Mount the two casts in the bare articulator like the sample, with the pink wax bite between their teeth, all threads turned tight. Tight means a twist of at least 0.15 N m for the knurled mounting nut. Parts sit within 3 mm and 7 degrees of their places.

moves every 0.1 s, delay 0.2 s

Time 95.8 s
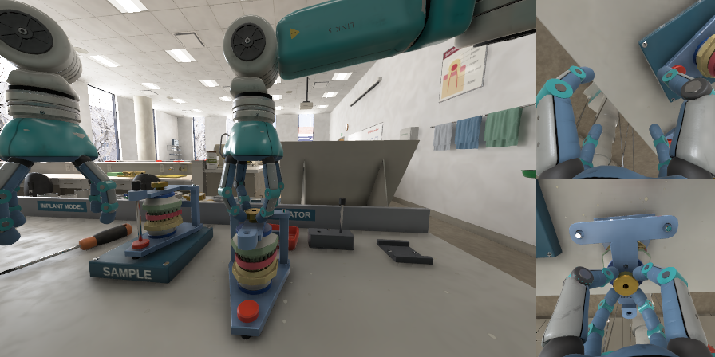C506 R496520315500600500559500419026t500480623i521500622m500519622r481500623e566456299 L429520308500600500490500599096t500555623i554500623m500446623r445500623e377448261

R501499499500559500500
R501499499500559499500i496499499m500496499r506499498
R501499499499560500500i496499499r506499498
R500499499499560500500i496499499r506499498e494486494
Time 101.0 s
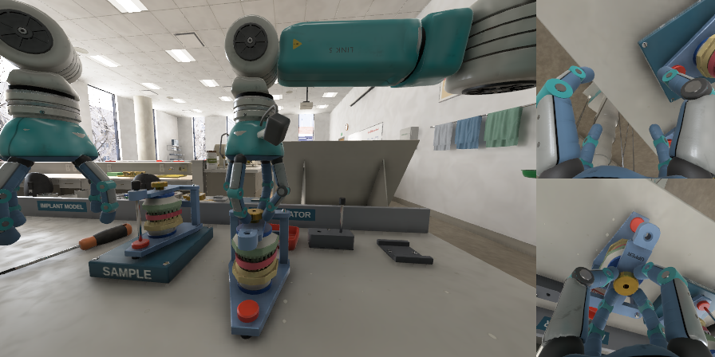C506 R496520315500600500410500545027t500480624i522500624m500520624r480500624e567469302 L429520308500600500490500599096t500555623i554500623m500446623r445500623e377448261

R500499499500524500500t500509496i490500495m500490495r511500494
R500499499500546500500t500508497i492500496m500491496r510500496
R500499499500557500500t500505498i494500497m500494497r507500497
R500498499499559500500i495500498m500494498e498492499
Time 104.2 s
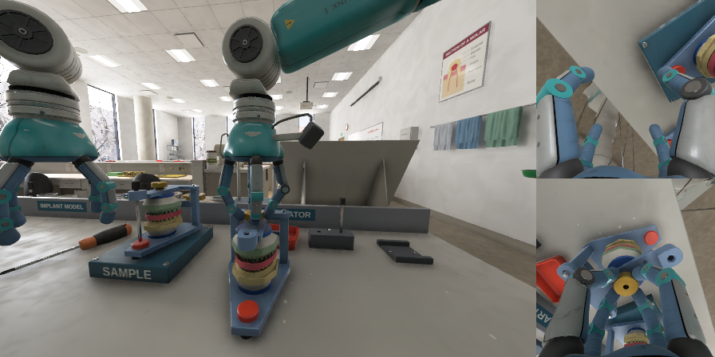C506 R496521315500600500401500486025t500481623i520500623m500519623r481500624e562445294 L429520308500600500490500599096t500555623i554500623m500446623r445500623e377448261

Rt500501499i499500499m500498499r502500499
Rt500499500i501500500m500501500r499500500
Rt500498500i502500500m500502500r498500500
Rt500497500i503500500m500504500r497500500
Rt500496500i505500500m500505500r496500500
R500499499t500495500m500505500r494500500
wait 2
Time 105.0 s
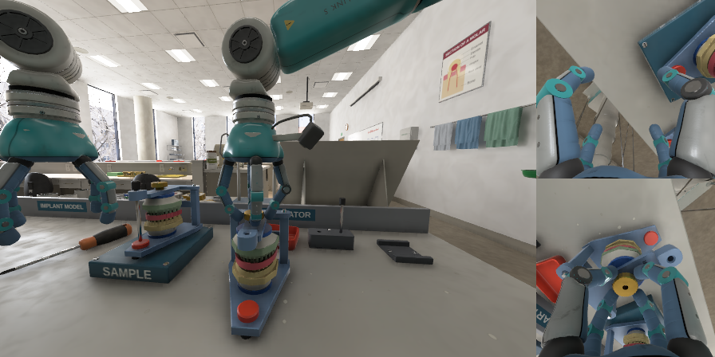C506 R496521315500600500401500485030t500478623i522500623m500522623r479500624e561445294 L429520308500600500490500599096t500555623i554500623m500446623r445500623e377448261

hold
R500498499500496500500
R500498499500476500500r500500499
R500498500501454500500
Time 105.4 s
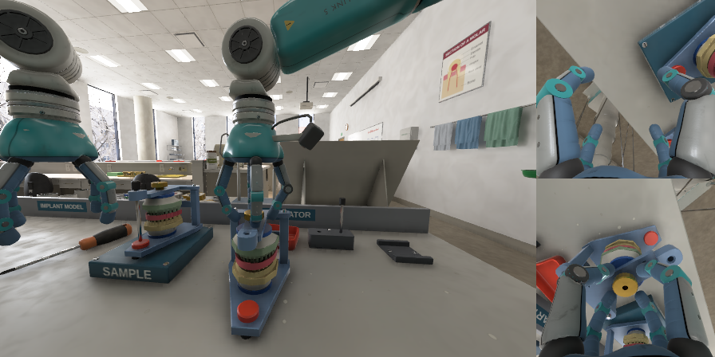C506 R496521315500600500401500485039t500474623i526500623m500526623r474500624e561445294 L429520308500600500490500599096t500555623i554500623m500446623r445500623e377448261

R501499500501443500500
R501498499500441500500
R500498499500441500500
R500498499501441500500
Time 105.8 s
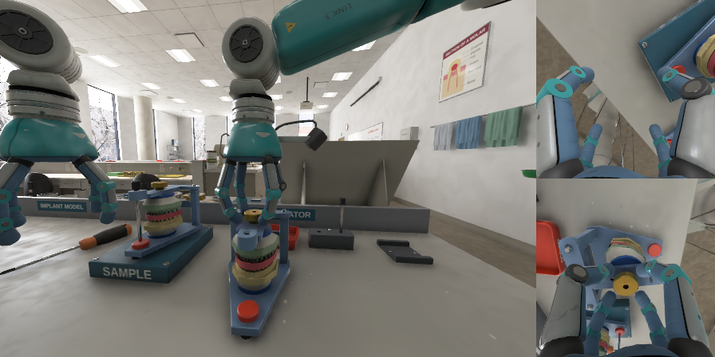C506 R496521315500600500417500444039t500474623i526500623m500526623r474500623e563448296 L429520308500600500490500599096t500555623i554500623m500446623r445500623e377448261

R500499499501441500500
R500499499500441500500
R500499499500441500500
R500499499500441501500
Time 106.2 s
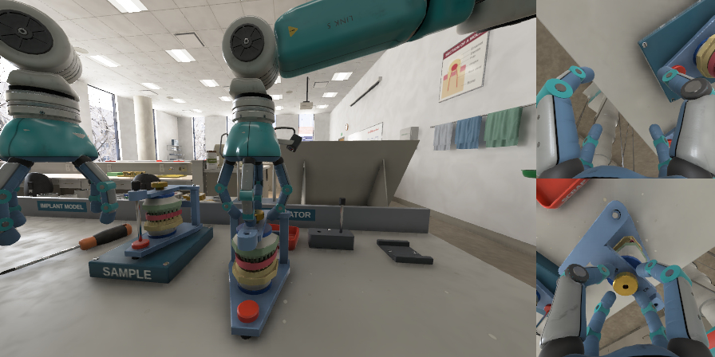C506 R496521315500600500501500400039t500474623i526500623m500526623r474500623e565453298 L429520308500600500490500599096t500555623i554500623m500446623r445500623e377448261

R500499499501440501500e502506502
R500498499501440500500
R500498499501441500500
R500499500500441500500
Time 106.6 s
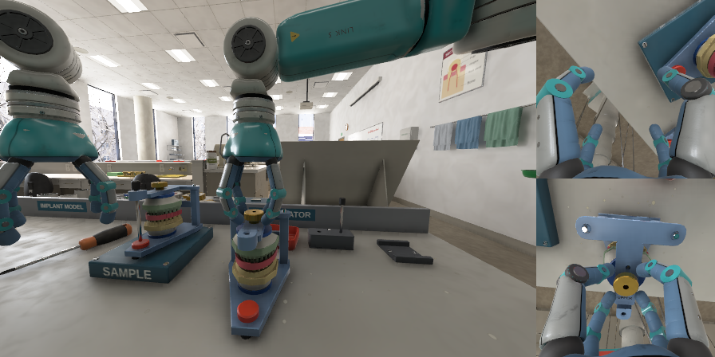C506 R496521315500600499570500428039t500474623i526500623m500526623r474500623e566458299 L429520308500600500490500599096t500555623i554500623m500446623r445500623e377448261

R501499500500441500500
R500498499501441500500
R500498498501441500500
R500498499501441500500
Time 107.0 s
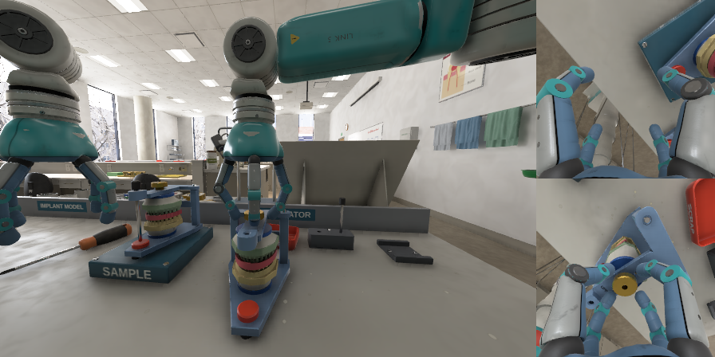C506 R496521315500600500598500519039t500474623i526500623m500526623r474500623e566461300 L429520308500600500490500599096t500555623i554500623m500446623r445500623e377448261

R500499499500441500500
R500499499500440500500
R500499500500441500500
R500498500501441500500
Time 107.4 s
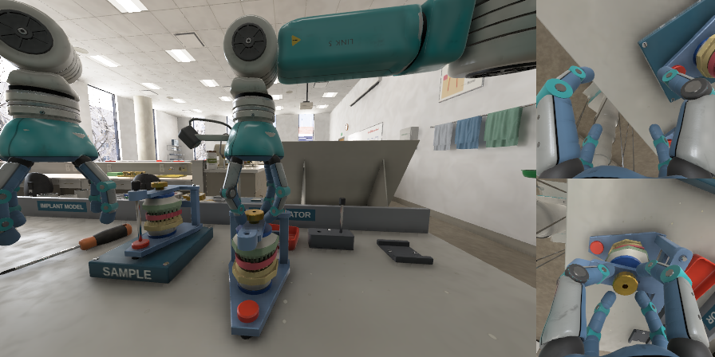C506 R496521315500600500549500587039t500474623i526500623m500526623r474500623e567464301 L429520308500600500490500599096t500555623i554500623m500446623r445500623e377448261

R500498499501441500500
R500499498500440500500t500505500i496500500m500495500r503500500e501501500
R501499499500440500500t500506500i495500500m500494500r504500500
R501498500501445500500i495500500
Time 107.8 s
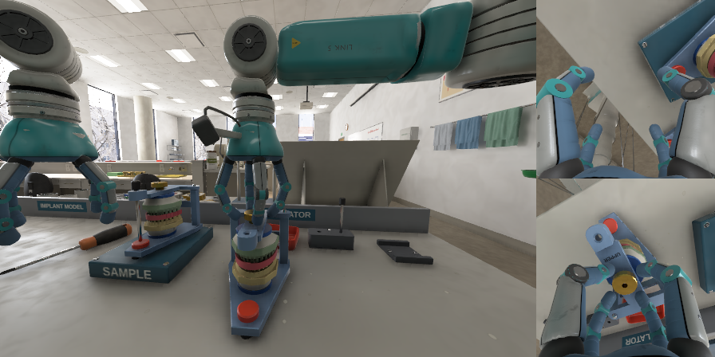C506 R496520315500600500465500594039t500474623i526500623m500526623r474500623e567467301 L429520308500600500490500599096t500555623i554500623m500446623r445500623e377448261

R500499499501465500500t500506500i495500500m500494500r504500501
Rt500506500i495500500m500494500r504500501
R500498499500498500500t500502500i494500500m500494500r505500500
Rt500500499i500500499m500499499r506500499
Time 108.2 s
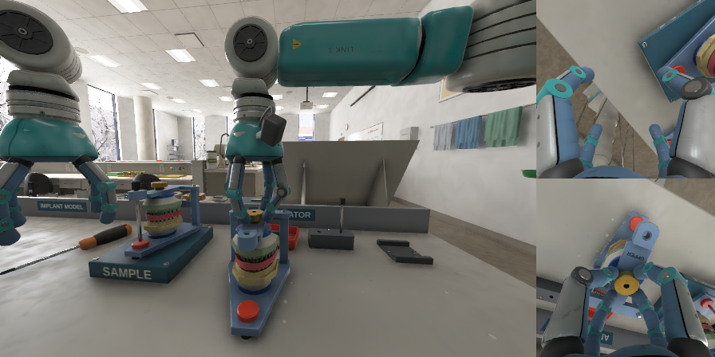C506 R496521315500600500411500546028t500480624i522500623m500521624r477500623e567468301 L429520308500600500490500599096t500555623i554500623m500446623r445500623e377448261

R500499500i500500499r506500500
R500499500500504500500t500506498i494500497m500493497r503500498
R500499499500523500500t500510497i488500496m500488496r507500497
R500499499500544500500t500508498m500489497r505500497
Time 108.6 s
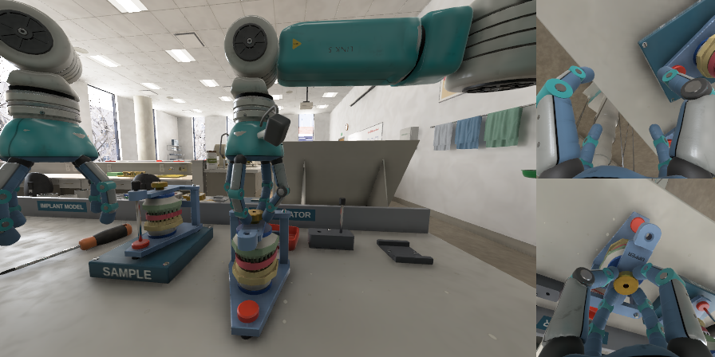C506 R496521315500600500410500544027t500479624i521500624m500520624r481500624e567468301 L429520308500600500490500599096t500555623i554500623m500446623r445500623e377448261

R500499499500555500500i491500497m500491497
R500499499499557500500t500506498
R500499499499557500500i493500498m501492497
R500499499500557500500
